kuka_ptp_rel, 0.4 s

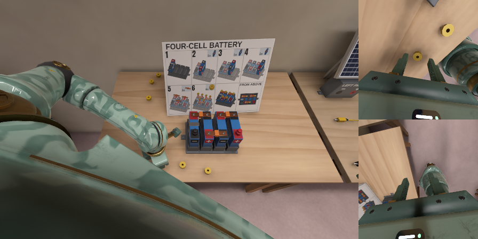R joints 98 70 -108 116 -122 91 -105, 393 -343 228, 1 0 -100, -83 -56 -1, 52. L joints 49 52 -101 129 64 -90 79, 222 200 46, 0 1 -100, -58 -81 -1, 52. Torso joints 423. Base. Camera 98 35 646, 45 27 -85, 52 -86 0

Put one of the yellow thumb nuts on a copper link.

L: PTP_REL {A1 -2.29, A2 -1.32, A3 -0.28, A4 -4.49, A5 -3.34, A6 3.74, A7 -2.45}
